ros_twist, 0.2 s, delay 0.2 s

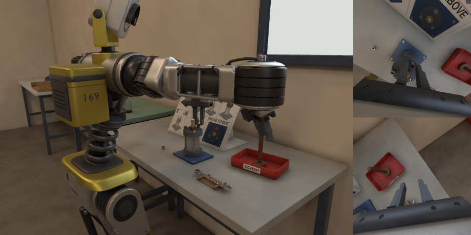R 361 -378 199, 37 -18 -91, -45 -89 0, 32. L 433 -22 154, 0 0 -100, 33 -94 0, 20. Base. Camera -364 -765 473, 64 72 -26, 74 -67 -2

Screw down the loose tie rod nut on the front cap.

right_twist: {linear: {x: 0.000, y: 0.000, z: 0.000}, angular: {x: 0.00, y: 0.00, z: 0.00}}
right_gripper: {position: 0.032}
left_twist: {linear: {x: 0.000, y: 0.000, z: -0.016}, angular: {x: 0.00, y: 0.00, z: 0.10}}
left_gripper: {position: 0.020}
cmd_vel: {linear: {x: 0.000, y: 0.000}, angular: {z: 0.00}}
